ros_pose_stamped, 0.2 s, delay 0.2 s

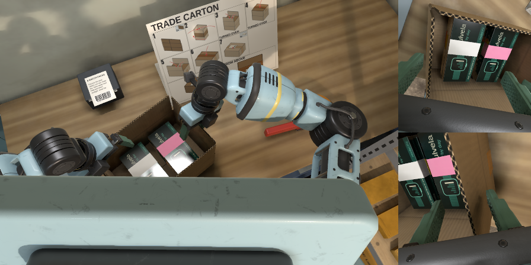R 465 -167 179, -10 30 -95, 30 -90 -31, 60. L 450 59 230, 9 -28 -96, 29 -91 29, 110. Base. Camera 181 -77 967, 32 -12 -94, -38 -93 -1
right_pose: {position: {x: 0.4648, y: -0.1669, z: 0.1790}, orientation: {x: -0.975, y: -0.157, z: 0.025, w: 0.157}}
right_gripper: {position: 0.0598}
left_pose: {position: {x: 0.4499, y: 0.0590, z: 0.2301}, orientation: {x: 0.977, y: 0.154, z: 0.024, w: 0.147}}
left_gripper: {position: 0.1100}
base: {forward: 0.0000, left: 0.0000, turn_left: 0.000}

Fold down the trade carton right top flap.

right_pose: {position: {x: 0.4467, y: -0.1728, z: 0.1791}, orientation: {x: -0.974, y: -0.157, z: 0.027, w: 0.158}}
left_pose: {position: {x: 0.4549, y: 0.0628, z: 0.2113}, orientation: {x: 0.977, y: 0.153, z: 0.025, w: 0.149}}
base: {forward: 0.0000, left: -0.0001, turn_left: 0.000}
